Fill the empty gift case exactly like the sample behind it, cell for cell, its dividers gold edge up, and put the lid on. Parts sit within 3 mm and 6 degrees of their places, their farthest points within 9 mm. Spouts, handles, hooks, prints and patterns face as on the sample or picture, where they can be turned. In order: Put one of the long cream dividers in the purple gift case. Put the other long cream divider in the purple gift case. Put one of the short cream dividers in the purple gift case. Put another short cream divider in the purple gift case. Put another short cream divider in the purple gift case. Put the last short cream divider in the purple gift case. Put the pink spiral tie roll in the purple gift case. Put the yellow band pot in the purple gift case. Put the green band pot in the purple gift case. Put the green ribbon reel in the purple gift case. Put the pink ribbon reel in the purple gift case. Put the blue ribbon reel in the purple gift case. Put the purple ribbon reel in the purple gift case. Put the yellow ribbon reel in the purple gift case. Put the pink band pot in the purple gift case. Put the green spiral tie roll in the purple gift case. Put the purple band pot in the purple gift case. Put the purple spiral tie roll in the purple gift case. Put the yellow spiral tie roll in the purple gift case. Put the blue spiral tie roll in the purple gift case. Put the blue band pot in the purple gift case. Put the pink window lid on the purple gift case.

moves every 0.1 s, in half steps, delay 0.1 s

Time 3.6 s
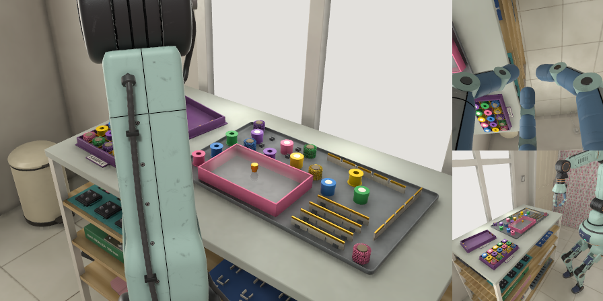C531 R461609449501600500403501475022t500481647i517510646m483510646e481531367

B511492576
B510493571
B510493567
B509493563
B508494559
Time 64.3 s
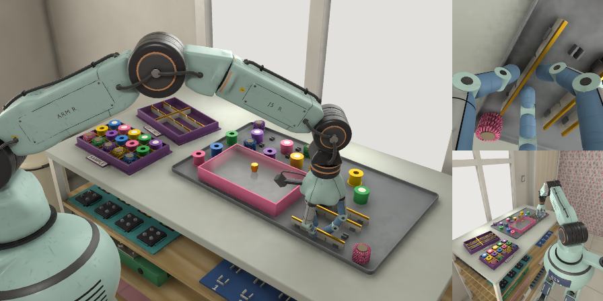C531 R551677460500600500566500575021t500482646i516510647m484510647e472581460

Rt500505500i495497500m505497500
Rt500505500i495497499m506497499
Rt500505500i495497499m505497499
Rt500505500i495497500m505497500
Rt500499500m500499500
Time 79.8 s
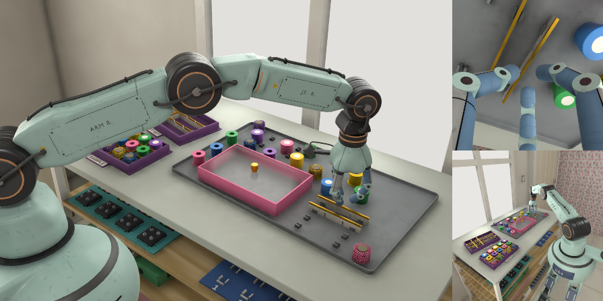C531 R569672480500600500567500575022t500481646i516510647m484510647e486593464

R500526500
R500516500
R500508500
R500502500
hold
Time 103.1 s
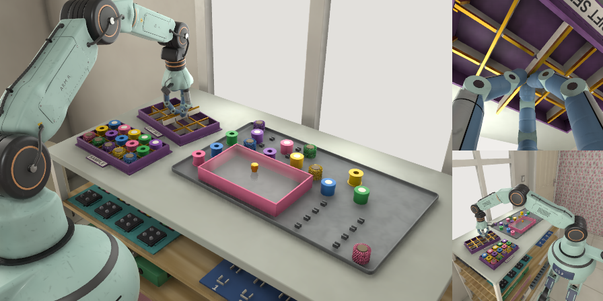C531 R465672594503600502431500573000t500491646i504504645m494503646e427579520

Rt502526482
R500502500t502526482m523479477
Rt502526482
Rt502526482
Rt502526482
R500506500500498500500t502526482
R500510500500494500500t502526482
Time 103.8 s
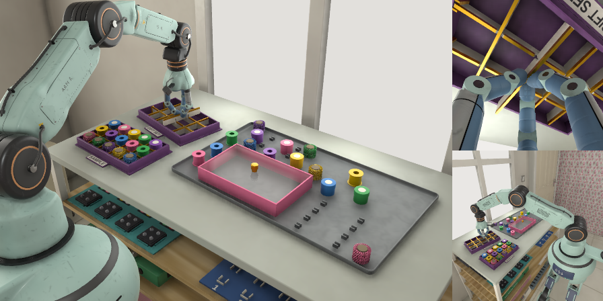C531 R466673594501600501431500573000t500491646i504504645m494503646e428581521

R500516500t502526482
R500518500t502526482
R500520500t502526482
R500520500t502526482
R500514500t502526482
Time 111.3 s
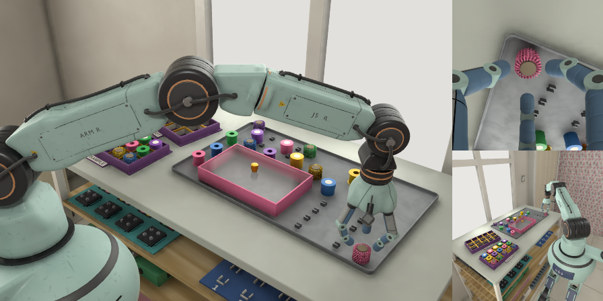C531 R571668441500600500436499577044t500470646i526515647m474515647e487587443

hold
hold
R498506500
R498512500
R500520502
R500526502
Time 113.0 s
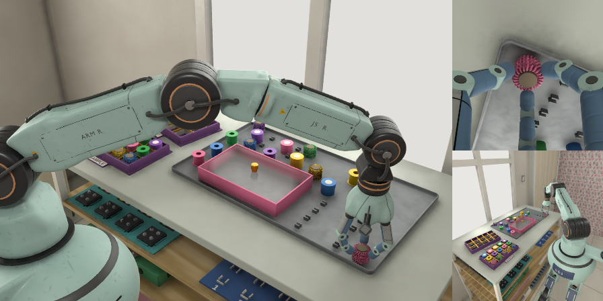C531 R571674441500600500436500576033t500476647i522513647m478512648e487589444

R500496500
R500486500m505498498
R498468502
R497448503
R488436518
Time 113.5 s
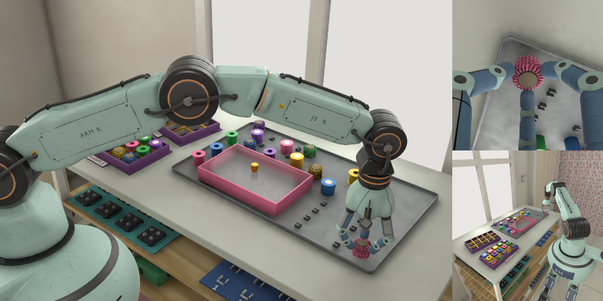C531 R570670441500600500436500577033t500476647i522512647m479512647e487587444

R471432537
R457446556
R445466572
R437486580
R436494584
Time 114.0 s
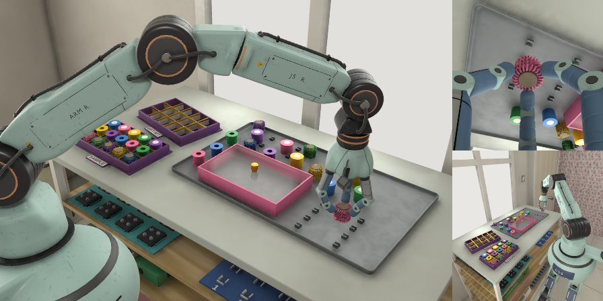C531 R558656457500600500436500576033t500476647i522512647m479512647e475568453

R436498584
R434500584
R434500584i495498498m504497498
R434498584
R434498584
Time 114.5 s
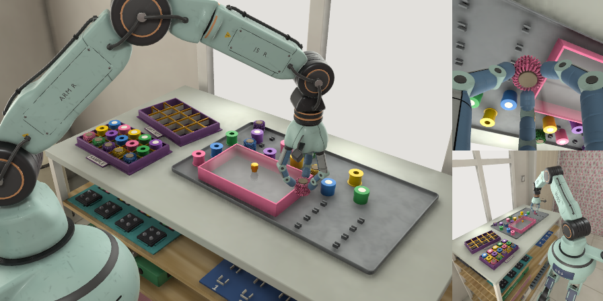C531 R540656480500600500436500576033t500475647i521512647m479511647e463557465

R436500584
R437500582
R434500584
R437500582
R436500584
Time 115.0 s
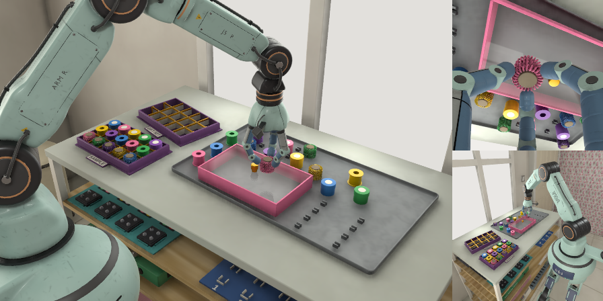C531 R523656501500600500436500576033t500475647i521512647m479511647e453552474

R437500582
R434498584
R435500582500500502500
R434500584
R434500584
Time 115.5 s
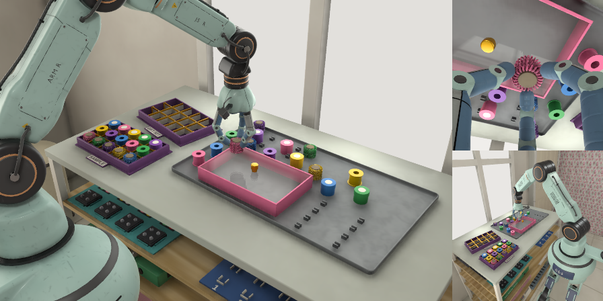C531 R505656524500600499436501576033t500475647i521512647m479511647e442550484

R434500584
R434500584
R437500582
R434500586
R434500584
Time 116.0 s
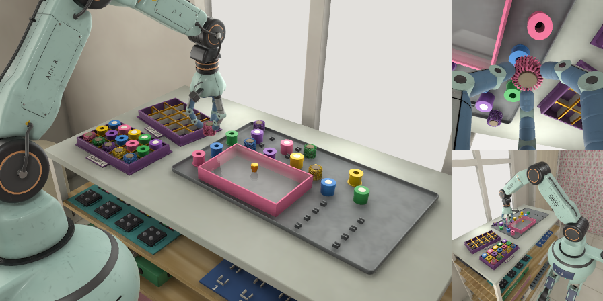C531 R487656547500600499436501576033t500475647i521512647m479511647e433552493

R435500582
R435500582
R435500582
R434500584
R434500584t500503498i497497498m504498498
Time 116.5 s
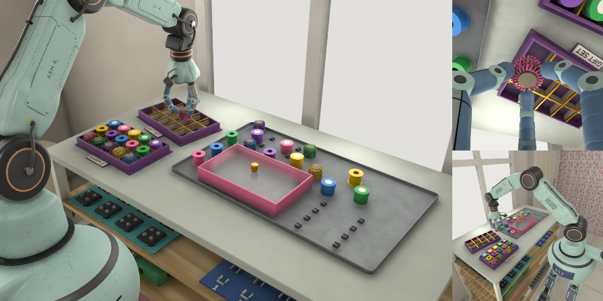C531 R469656570500600499436501577033t500475647i521512647m479511647e426557503

R437502580
R435502582
R434502584
R435506582
R435512580
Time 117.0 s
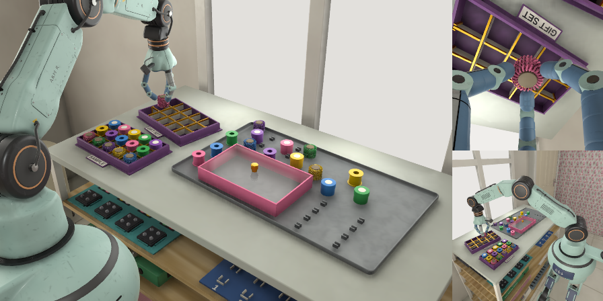C531 R451656592501600499436501577033t500475646i522512646m479511646e420568515

R441518573
R454524557
R469528540
R485524521
R494516509
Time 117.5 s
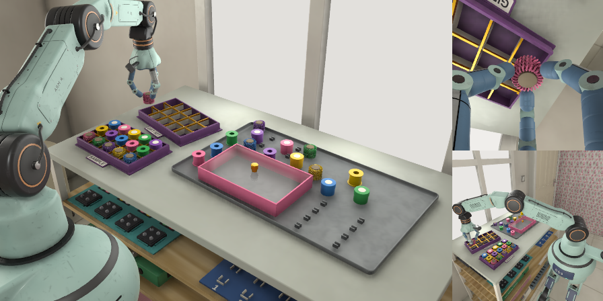C531 R439662608501600500436501577033t500475646i522512646m479511646e416584526

hold
hold
Ri496499499m503498499
hold
R500502500
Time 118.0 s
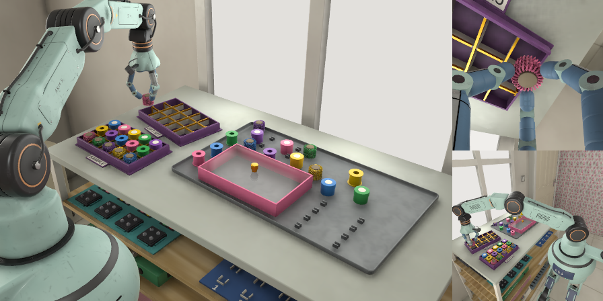C531 R438663609500600500436500577033t500475646i522512646m479511646e416586527

R502508498
R502516498
R502526498
R500534498
R500536498
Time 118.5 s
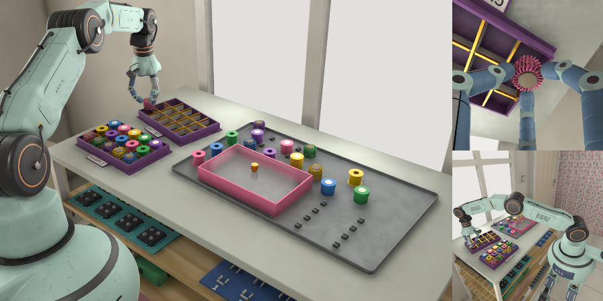C531 R439668609500600500436500577033t500476646i521512646m479511646e416587527

R500528500
R500518500
R500508500
R500504500
R500504500
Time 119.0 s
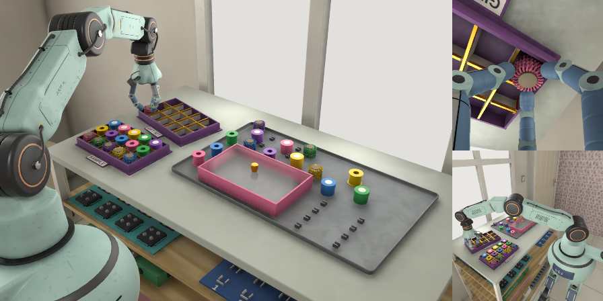C531 R439673608500600500436500577033t500476646i521512646m479511647e416589528

hold
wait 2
Rt500502500i498499500m502499500
Rt500501500i499500500m501500500
Rt500498500i502501500m498501500
Rt500496500i503502500m497502500
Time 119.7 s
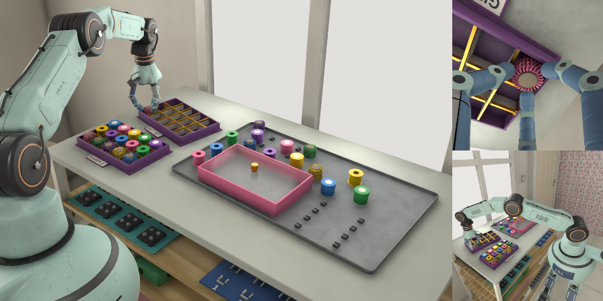C531 R439674608500600500436500577034t500475646i522513647m478512647e416589528

hold
Ri502501500m497502500
Rt500499500i502501500
Rt500499500
R500494500
R500484500
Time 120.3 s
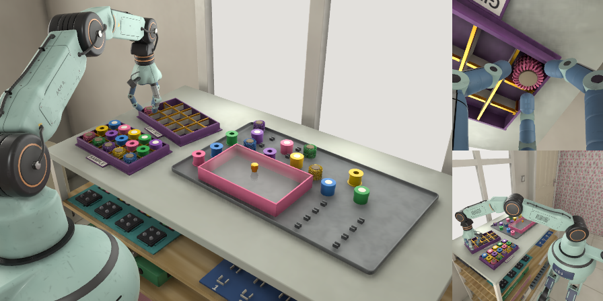C531 R439674608500600500436500577043t500471646i526515647m474514647e416589528

R509478496
R521476486
R539480472
R559488458
R578494446
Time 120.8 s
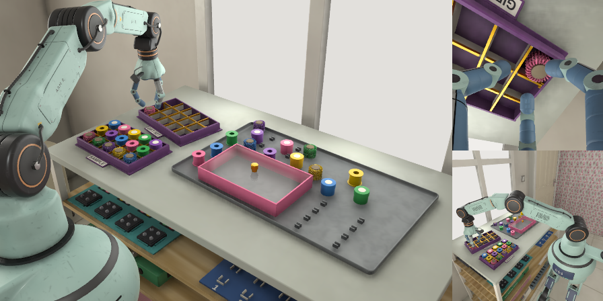C531 R445668604500600500436500577044t500471646i526515647m474515647e420582524

R585498441
R590500438
R592500436
R590500436
R588500438
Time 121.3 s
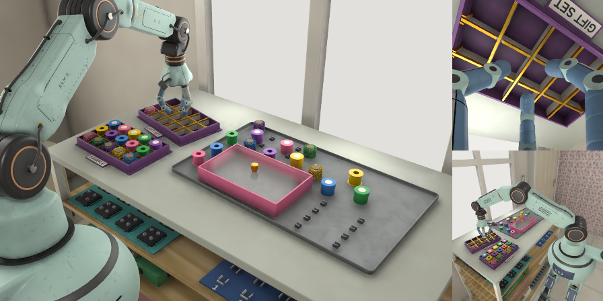C531 R467668589500600500436500576044t500471646i526515647m474515647e428575518

R588500438
R590500438
R592500438
R590502436
R590502436
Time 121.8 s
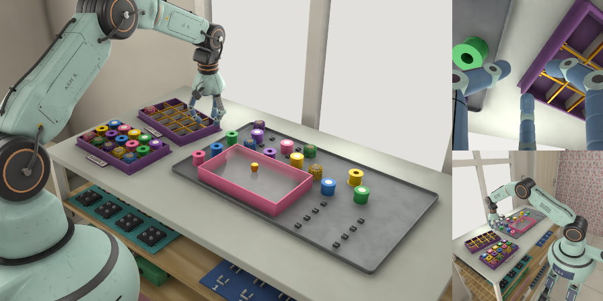C531 R494668570500600500436500576044t500471646i526515647m474515647e443573508

R590500438
R590500438
R590502436
R590500436
R588500438
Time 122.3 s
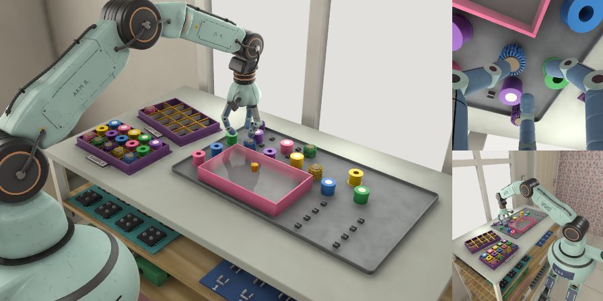C531 R516668554500600500436500576044t500471646i526515647m474515647e454576502

R588500438
R590502436
R583502441
R571502450
R551500464
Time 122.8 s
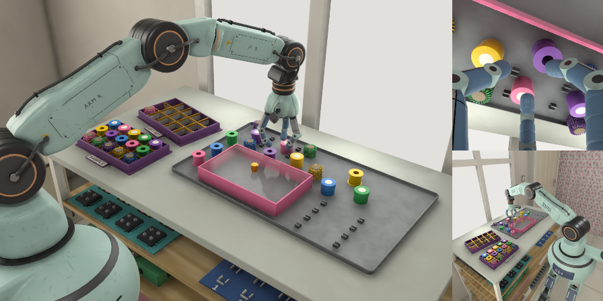C531 R540668538499600500436500577044t500471646i526515647m474515647e468585494

R532500476
R517500487
hold
hold
hold
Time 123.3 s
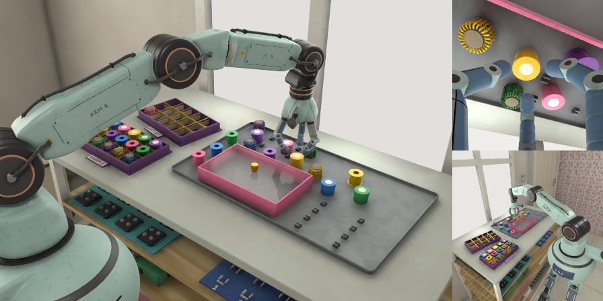C531 R548668532500600500436500577044t500471646i526515647m474515647e474591490

hold
R502506500
R502514500
R502522500
R502528500
R500524500
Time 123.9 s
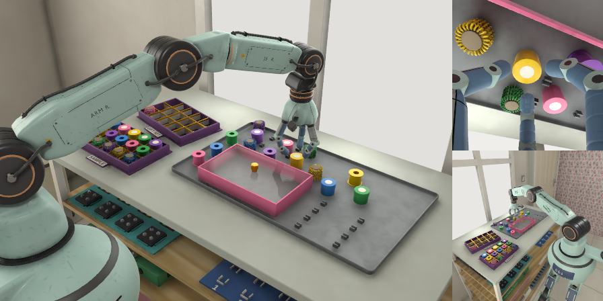C531 R548671532500600500436500577044t500471646i526515647m474515647e474593490

R500516500
R500508500
hold
hold
hold
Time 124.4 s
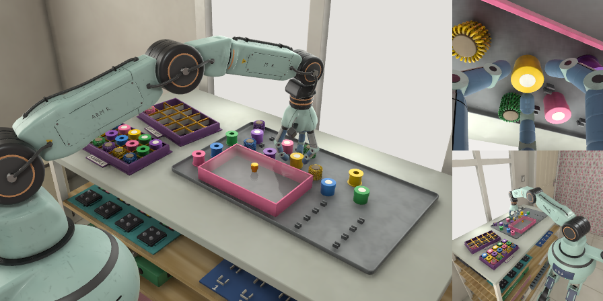C531 R548675532500600500436500577044t500471646i526515647m474515647e475595491

Rt500504501i495497500m505497500
hold
Rt500505500i495497500m505497500
Rt500506500i495497500m505497500
Rt500502499i499499499m502499499
Rt500504498i495497497m506497497
R500496500
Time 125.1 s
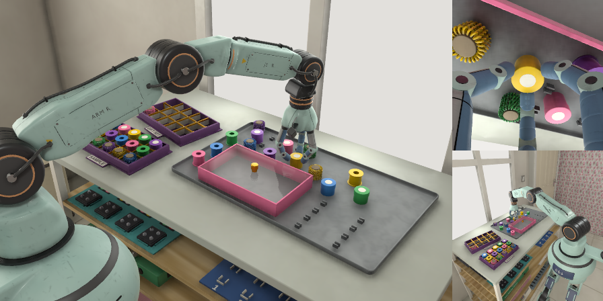C531 R548675532500600500436500577033t500476648i521513647m479512648e475594491

R500486500i495497498m505497498
R497472503
R492456508
R478452524
R457458544
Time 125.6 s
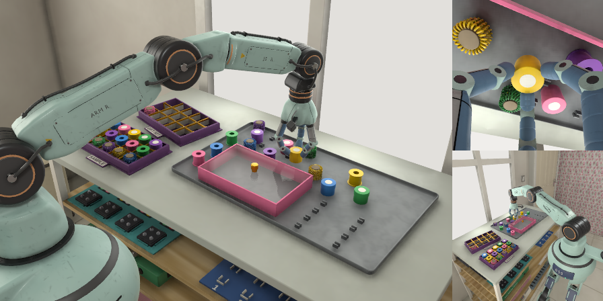C531 R548669533500600500436500577032t500476647i521512646m479512647e473592491

R441472561
R432486567
R429496570
R429500572
R428500574
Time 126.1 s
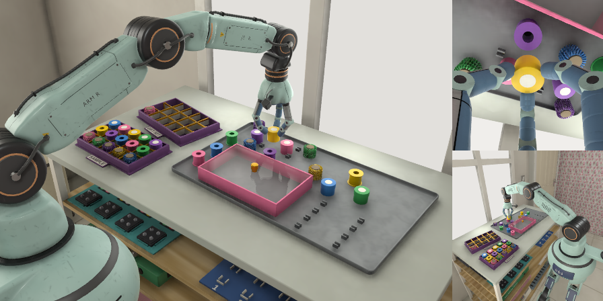C531 R532662548500600500436500577032t500476647i521512646m479512647e463583498

R426500574
R426500574
R429500572
R429500572
R431502569
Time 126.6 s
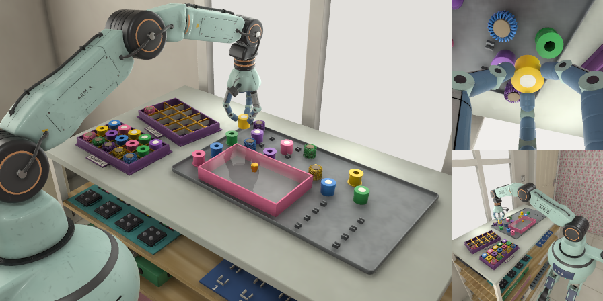C531 R512662569500600500436501577032t500476647i521512646m479512647e453583508

R434502565
R445502553
R460504540
R476506525
R487504513
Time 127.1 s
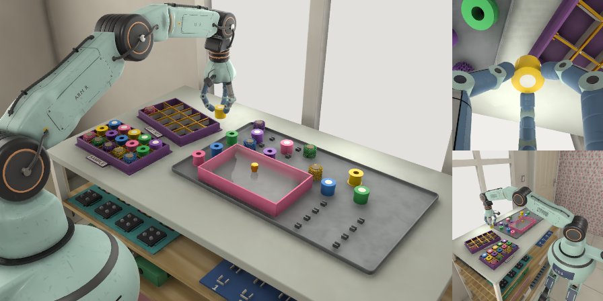C531 R496663584500600500436501577032t500476647i521512646m479512647e445587516

hold
hold
hold
B504500500
B517500500
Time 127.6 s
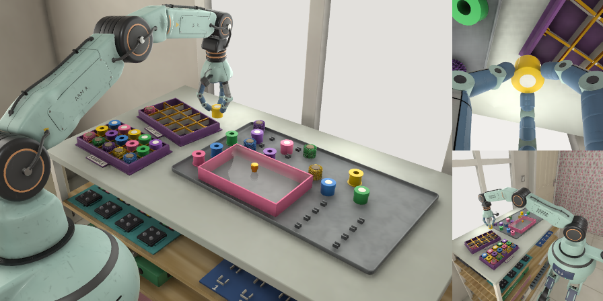C531 R494663586500600500436500577032t500476647i521512646m479512647e445588516

B533501500
B545502500
B550502500
B548501500
B538501500
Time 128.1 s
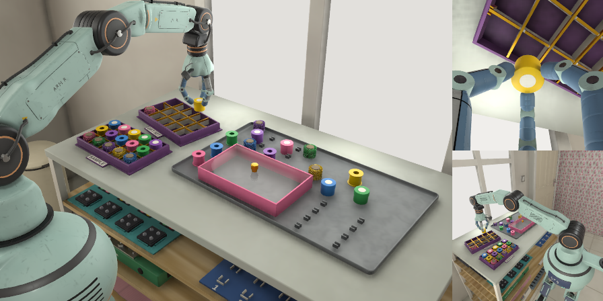C531 R478663600500600500436500577032t500476647i521512646m479512647e431588528

B522501500
hold
hold
R505500497
hold
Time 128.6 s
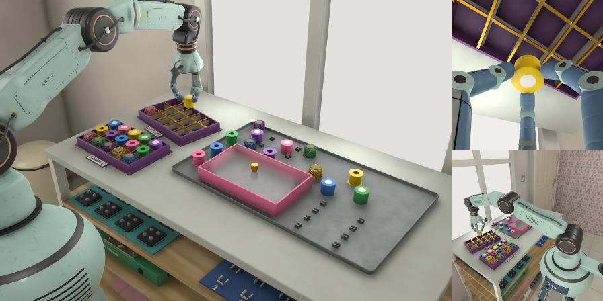C531 R472663604500600500436500577032t500476647i521512646m479512647e422588535

hold
hold
hold
hold
hold
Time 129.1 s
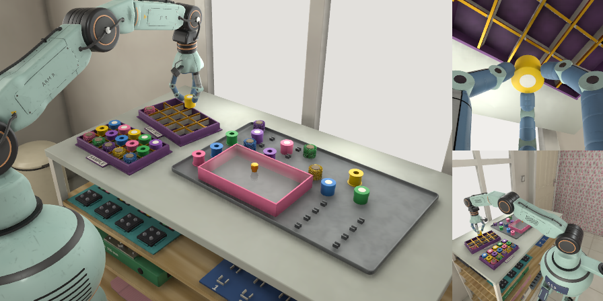C531 R472663605500600500436500577032t500476647i521512646m479512647e422588535

R500504500
R498512502
R498522502i495498499
R498530502498500498500
R500534500
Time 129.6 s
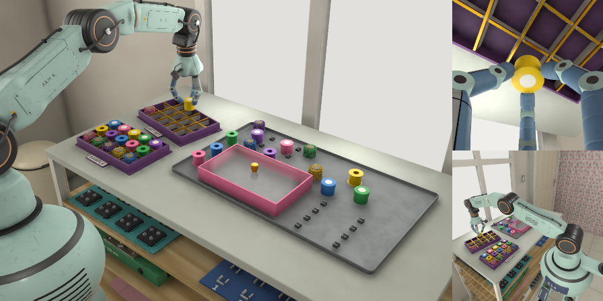C531 R472667605500600500436500577032t500476647i521513647m479512647e422589535

R500534500
R500524500
R500512500
R500506500
hold
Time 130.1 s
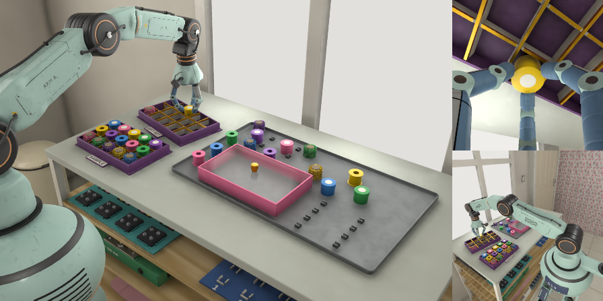C531 R472673605501600499436501577032t500476647i521513647m479512647e422592536

R500502500
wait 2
Rt500502499i497499499m502499499
Rt500499500i499500500m501500500
Rt500498500i502501500m498501500
Rt500496500i504502500m497502500
Rt500495500i504502500m496502500
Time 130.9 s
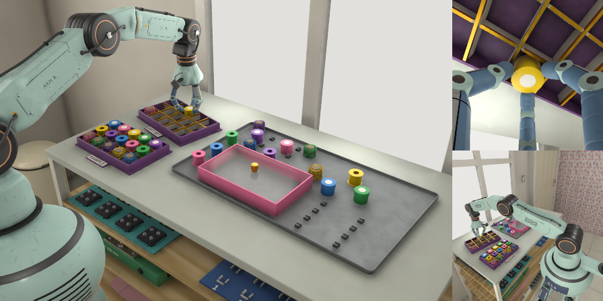C531 R472674605501600499436501577036t500474647i522513647m478513647e422592537

Rt500497500
Rm498501500
Rm499501500
R500494500
R500484500
R506474493
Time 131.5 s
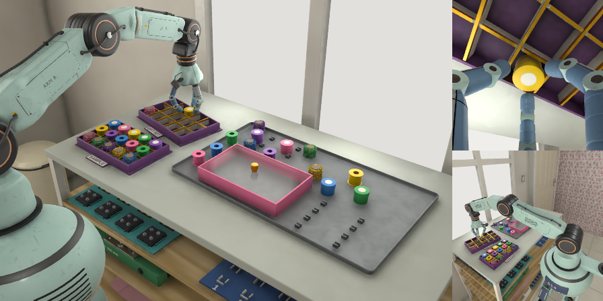C531 R472673605501600499436501577043t500470647i526515647m474515647e422591536

R516468481
R533472462
R550482441
R564488426
R569496421
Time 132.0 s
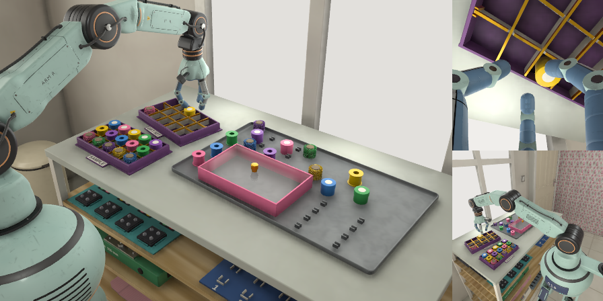C531 R479666597501600499436501577044t500470647i526515647m474515647e425585532

R572498418
R572500416
R572500418500500500500
R572500416
R572500416
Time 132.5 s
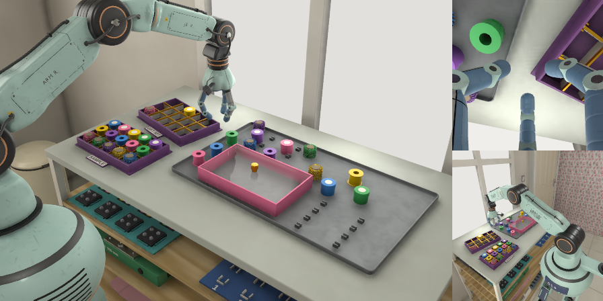C531 R500666572501600500436501577044t500470647i526515647m474515647e436579519

R572500418
R572500418
R570500417500500500500
R570500417
R570500417
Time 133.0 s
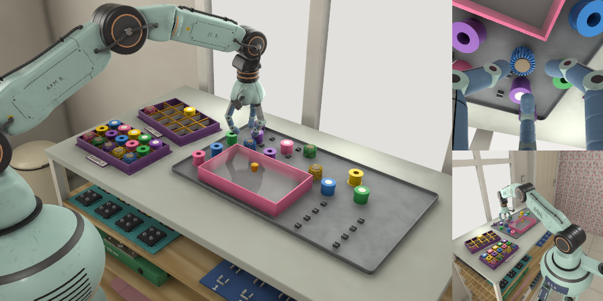C531 R518666551500600500436500577044t500470647i526515647m474515647e445581510

R566500425
R558500433
R542500450
R525500469
R514500483
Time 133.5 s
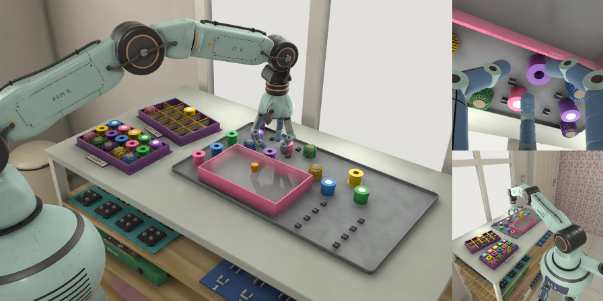C531 R534666532500600500436500577044t500470647i526515647m474515647e455588500

hold
hold
hold
B497500500
B488500500
